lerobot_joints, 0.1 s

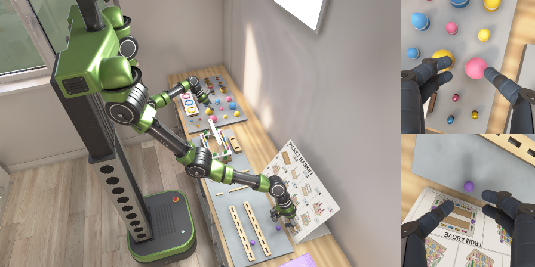R joints 24 31 45 150 47 51, 619 -502 866, -1 2 -100, -50 87 2, 38, tips 0 -28 145, 12 27 147, -12 27 146. L joints 27 0 92 40 -82 57, 530 366 905, 45 18 -87, 16 -98 -13, 43, tips 0 31 145, 12 -30 146, -12 -29 146. Torso joints 769. Base. Camera 178 -983 2070, 13 69 -71, 96 -26 -7
{"right_j1.pos": 23.9, "right_j2.pos": 31.2, "right_j3.pos": 45.1, "right_j4.pos": 149.7, "right_j5.pos": 47.3, "right_j6.pos": 51.5, "right_grip.pos": 30, "right_thumb_x.pos": 0.0, "right_thumb_y.pos": -28.2, "right_thumb_z.pos": 145.4, "right_index_x.pos": 11.5, "right_index_y.pos": 26.8, "right_index_z.pos": 146.5, "right_middle_x.pos": -11.5, "right_middle_y.pos": 27.0, "right_middle_z.pos": 146.4, "left_j1.pos": 27.3, "left_j2.pos": -0.4, "left_j3.pos": 92.3, "left_j4.pos": 40.3, "left_j5.pos": -81.6, "left_j6.pos": 57.4, "left_grip.pos": 34, "left_thumb_x.pos": 0.0, "left_thumb_y.pos": 30.9, "left_thumb_z.pos": 145.3, "left_index_x.pos": 11.5, "left_index_y.pos": -30.0, "left_index_z.pos": 146.3, "left_middle_x.pos": -11.5, "left_middle_y.pos": -29.3, "left_middle_z.pos": 146.1, "t1.pos": 768.9, "forward.pos": 0.0, "left.pos": 0.0, "turn_left.pos": 0.0}

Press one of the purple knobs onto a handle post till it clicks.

{"right_j1.pos": 23.8, "right_j2.pos": 32.4, "right_j3.pos": 40.8, "right_j4.pos": 148.0, "right_j5.pos": 44.7, "right_j6.pos": 53.8, "right_grip.pos": 31, "right_thumb_x.pos": 0.0, "right_thumb_y.pos": -28.5, "right_thumb_z.pos": 144.9, "right_index_x.pos": 11.5, "right_index_y.pos": 26.7, "right_index_z.pos": 145.9, "right_middle_x.pos": -11.5, "right_middle_y.pos": 27.4, "right_middle_z.pos": 146.3, "left_j1.pos": 27.3, "left_j2.pos": -0.4, "left_j3.pos": 92.4, "left_j4.pos": 40.3, "left_j5.pos": -81.6, "left_j6.pos": 57.4, "left_grip.pos": 35, "left_thumb_x.pos": 0.0, "left_thumb_y.pos": 31.2, "left_thumb_z.pos": 145.0, "left_index_x.pos": 11.5, "left_index_y.pos": -30.4, "left_index_z.pos": 146.3, "left_middle_x.pos": -11.5, "left_middle_y.pos": -29.4, "left_middle_z.pos": 146.1, "t1.pos": 768.9, "forward.pos": 0.1, "left.pos": 0.2, "turn_left.pos": 0.0}
